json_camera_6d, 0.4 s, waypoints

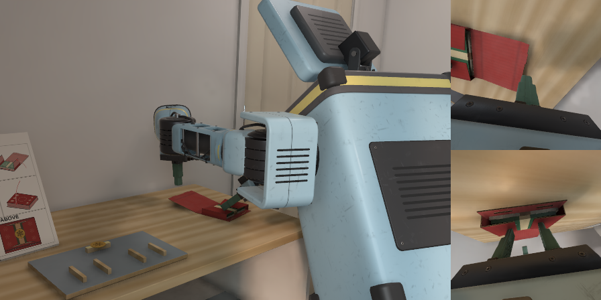R 11 167 1385, -73 56 39, -37 16 -91, 50. L -158 106 1488, 4 99 14, -83 -4 56, 0. Base. Camera 450, 4 -98 -18
{"right": {"position": [0.011, 0.167, 1.385], "rotation": [0.574, 0.813, -0.095, -0.374, 0.157, -0.914], "gripper": 0.050}, "left": {"position": [-0.158, 0.106, 1.488], "rotation": [-0.556, 0.134, -0.821, -0.831, -0.044, 0.555], "gripper": 0.000}, "base": [0.000, 0.000, 0.000]}

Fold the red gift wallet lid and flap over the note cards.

{"right": {"position": [0.012, 0.176, 1.386], "rotation": [0.589, 0.802, -0.100, -0.375, 0.162, -0.913], "gripper": 0.050}, "left": {"position": [-0.162, 0.146, 1.498], "rotation": [-0.556, 0.135, -0.820, -0.831, -0.055, 0.554], "gripper": 0.000}, "base": [0.000, 0.000, 0.000]}
